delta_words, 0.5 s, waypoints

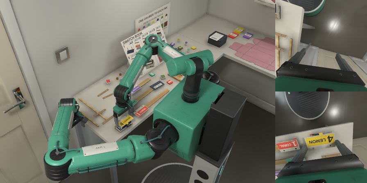R -86 1188 1051, 0 100 -1, -69 0 -72, 99. L -343 1142 914, 1 100 1, -60 1 -80, 106. Base. Camera 2055, 0 68 74, 100 0 0

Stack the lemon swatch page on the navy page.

R left 10 down 9 away 5 tipaway 0 close 3 L right 1 up 1 B500500500
